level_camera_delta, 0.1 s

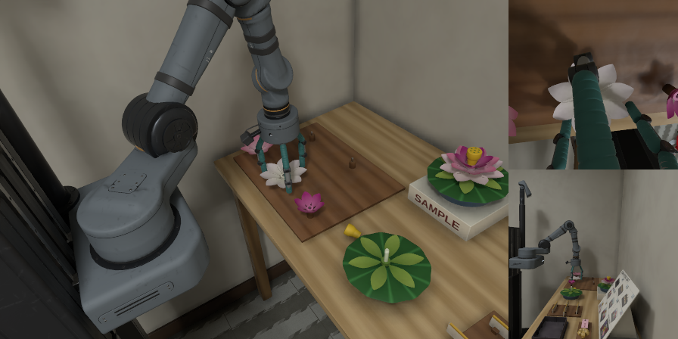R -16 658 779, 0 100 0, 91 0 -41, 108. Base. Camera 699, -10 62 78, 99 15 0

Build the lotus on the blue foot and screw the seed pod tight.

R500499500500500500499
